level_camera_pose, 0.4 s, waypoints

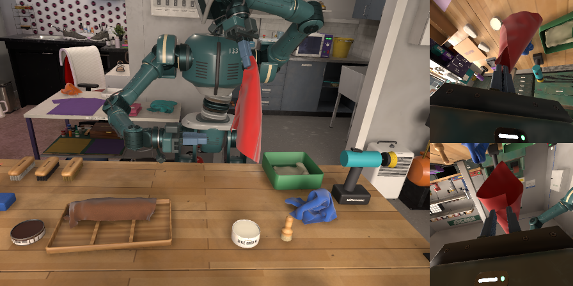R -16 379 834, 100 0 8, -8 0 100, 22. L 103 146 861, 25 86 -45, 65 19 73, 2. Base. Camera 604, 2 43 90, 100 -6 0
R496595458600500508492500600022 L526537465525586455565519573002 B500500500

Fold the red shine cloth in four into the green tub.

R499595457600498508492500600022 L524537464539583460547519586000
